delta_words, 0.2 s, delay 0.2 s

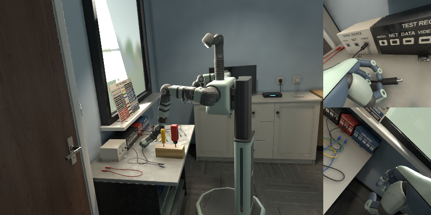R 186 546 2167, -5 99 -16, -95 0 32, 9, tips 15 24 90, 14 55 92, 5 37 62, -8 34 56. L -198 725 1652, -28 86 42, 84 1 54, 0, tips 14 -31 90, 21 -43 91, 5 -38 53, -8 -36 47. Base. Camera 739, -2 25 97, 100 8 0

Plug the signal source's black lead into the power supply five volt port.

R right 1 tipaway 0t500500500i500500500m500500500r500500500 L right 1 up 28 away 1t502493497i496506496m500500500r500501501 B500500500
